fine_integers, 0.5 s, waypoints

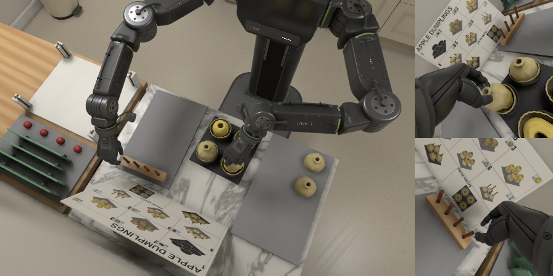R 716 -288 111, 0 0 -100, 94 35 0, 9, tips 13 24 104, 13 55 106, 6 36 62, -9 34 55, -18 33 50. L 557 51 115, 0 0 -100, -94 34 0, 16, tips 12 -23 104, 20 -51 105, 5 -53 105, -8 -35 49, -18 -34 45. Base. Camera 839 145 1017, -31 -20 -93, -44 90 -5
71581,-28811,11073,17962,25761,-27,863,1327,2420,10411,1251,5479,10554,571,3606,6175,-857,3409,5530,-1770,3319,5002,55695,5072,11508,18078,-25674,-45,1649,1189,-2327,10441,2014,-5131,10550,513,-5341,10518,-832,-3481,4943,-1848,-3380,4502,0,0,0

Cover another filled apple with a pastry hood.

71588,-28825,11061,17961,25760,-34,884,1358,2461,10416,1284,5463,10529,567,3613,6193,-859,3384,5445,-1745,3321,5018,55853,4785,8689,18078,-25672,-42,161,1173,-2841,10336,1983,-4953,10505,499,-4960,10356,-837,-3480,4941,-1828,-3380,4515,-3,-9,-1
